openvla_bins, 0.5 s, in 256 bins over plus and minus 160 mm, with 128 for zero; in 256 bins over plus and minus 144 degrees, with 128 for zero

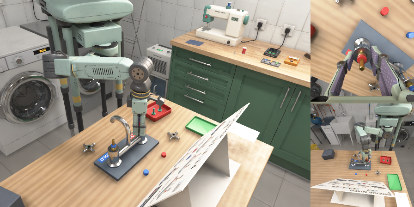R -60 91 920, -6 83 56, -4 56 -83, 39. Base. Camera 681, 6 -82 -56

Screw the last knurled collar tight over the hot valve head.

130 126 131 125 166 154 62 128 128 128
